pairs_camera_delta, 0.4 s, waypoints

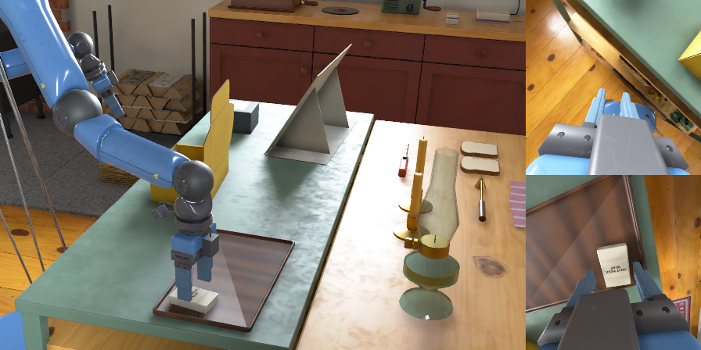R -134 215 1438, -3 92 40, -41 35 -84, 69. L -431 -189 2164, 38 79 48, 31 39 -87, 30. Base. Camera 819, 3 -92 -40

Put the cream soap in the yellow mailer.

R: position x=-2 y=+25 z=+11 rotation rx=+0.0 ry=+0.5 rz=+0.2 | L: position x=+0 y=+0 z=+1 | base forward=+0 left=+0 turn_left=+0.0
